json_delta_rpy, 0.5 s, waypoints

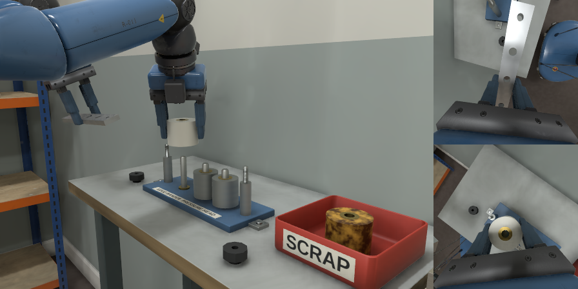R 482 -139 124, 27 23 -93, 64 -77 0, 58. L 405 85 141, 28 -12 -95, -95 10 -30, 32. Base. Camera 30 -657 239, 71 67 -21, 69 -73 -1

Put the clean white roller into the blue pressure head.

{"right": {"position": {"x": -5.5, "y": -6.3, "z": -16.7}, "rotation": {"roll": -0.1, "pitch": 0.0, "yaw": -0.3}, "grip": 0.51}, "left": {"position": {"x": -0.1, "y": 0.2, "z": 0.6}, "grip": 0.00}, "base": {"forward": 0.0, "left": 0.1, "turn_left": 0.0}}
